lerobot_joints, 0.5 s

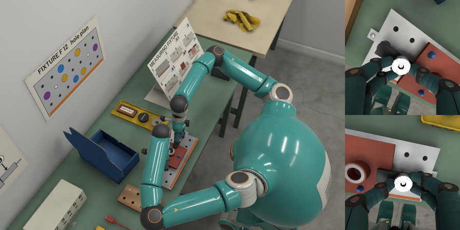R joints 132 37 -85 99 109 -83 165, 422 47 77, 0 0 -100, 24 -97 0, 22, tips 0 -21 146, 12 18 147, -12 19 147. L joints 95 73 -47 123 100 -104 -166, 420 201 76, 0 0 -100, 51 -86 -1, 20, tips 0 19 145, 12 -22 147, -12 -14 146. Torso joints 387. Base. Camera 81 766 1272, 28 -54 -79, -89 -45 -1
{"right_j1.pos": 132.5, "right_j2.pos": 37.0, "right_j3.pos": -84.7, "right_j4.pos": 99.4, "right_j5.pos": 108.7, "right_j6.pos": -82.9, "right_j7.pos": 165.3, "right_grip.pos": 18, "right_thumb_x.pos": 0.0, "right_thumb_y.pos": -20.6, "right_thumb_z.pos": 145.6, "right_index_x.pos": 11.5, "right_index_y.pos": 18.2, "right_index_z.pos": 146.6, "right_middle_x.pos": -11.5, "right_middle_y.pos": 19.3, "right_middle_z.pos": 146.6, "left_j1.pos": 94.8, "left_j2.pos": 72.7, "left_j3.pos": -46.6, "left_j4.pos": 122.6, "left_j5.pos": 100.0, "left_j6.pos": -103.8, "left_j7.pos": -166.3, "left_grip.pos": 16, "left_thumb_x.pos": 0.0, "left_thumb_y.pos": 19.1, "left_thumb_z.pos": 145.2, "left_index_x.pos": 11.5, "left_index_y.pos": -22.2, "left_index_z.pos": 147.1, "left_middle_x.pos": -11.5, "left_middle_y.pos": -13.9, "left_middle_z.pos": 145.6, "t1.pos": 386.7, "forward.pos": 0.0, "left.pos": 0.0, "turn_left.pos": 0.0}

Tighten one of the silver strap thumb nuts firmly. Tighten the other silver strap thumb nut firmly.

{"right_j1.pos": 129.4, "right_j2.pos": 36.9, "right_j3.pos": -80.7, "right_j4.pos": 100.2, "right_j5.pos": 106.0, "right_j6.pos": -85.9, "right_j7.pos": 134.1, "right_grip.pos": 25, "right_thumb_x.pos": 0.0, "right_thumb_y.pos": -24.4, "right_thumb_z.pos": 145.6, "right_index_x.pos": 11.5, "right_index_y.pos": 23.2, "right_index_z.pos": 146.7, "right_middle_x.pos": -11.5, "right_middle_y.pos": 23.4, "right_middle_z.pos": 146.6, "left_j1.pos": 95.5, "left_j2.pos": 73.3, "left_j3.pos": -47.4, "left_j4.pos": 122.4, "left_j5.pos": 99.5, "left_j6.pos": -103.4, "left_j7.pos": -138.7, "left_grip.pos": 27, "left_thumb_x.pos": 0.0, "left_thumb_y.pos": 24.7, "left_thumb_z.pos": 145.3, "left_index_x.pos": 11.5, "left_index_y.pos": -26.4, "left_index_z.pos": 147.1, "left_middle_x.pos": -11.5, "left_middle_y.pos": -25.7, "left_middle_z.pos": 146.5, "t1.pos": 386.7, "forward.pos": 0.1, "left.pos": -0.1, "turn_left.pos": 0.0}
